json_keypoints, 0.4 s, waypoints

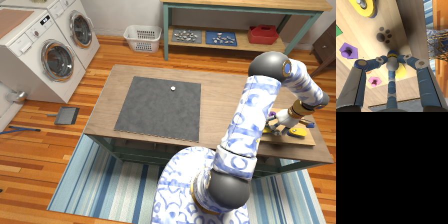R 395 -354 87, 1 0 -100, -61 79 0, 28, tips 0 -20 146, 19 11 146, -21 11 146. Base. Camera 8 159 778, 52 6 -85, 12 -99 0
{"arm": {"points": [393.9, -353.9, 207.2, 409.2, -372.4, 87.3, 380.0, -334.8, 87.2], "thumb": [0.0, -20.0, 146.4], "index": [19.1, 10.8, 146.4], "middle": [-20.5, 11.4, 146.3]}, "base": [0.0, 0.0, 0.000]}

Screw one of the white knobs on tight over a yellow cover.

{"arm": {"points": [393.5, -353.9, 207.0, 412.5, -376.5, 87.2, 376.7, -330.7, 86.9], "thumb": [0.0, -26.5, 146.4], "index": [23.1, 13.8, 146.3], "middle": [-23.9, 13.2, 146.3]}, "base": [0.0, -0.5, 0.000]}
